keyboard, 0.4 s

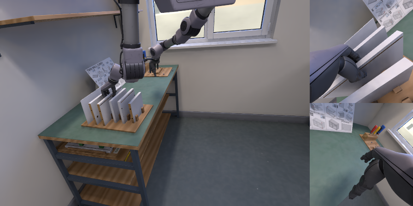R -59 434 1325, 0 100 0, -27 0 96, 96, tips 15 -12 123, 26 105 124, 5 106 125, -16 106 122, -40 102 103. L -347 477 1035, 0 100 0, 92 0 -39, 10, tips 15 -33 124, 21 -58 126, 5 -57 125, -12 -56 122, -30 -54 110. Base. Camera 1417, -5 47 88, 99 11 0

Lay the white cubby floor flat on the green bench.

L> d1 r5 x10 index 0 1 0
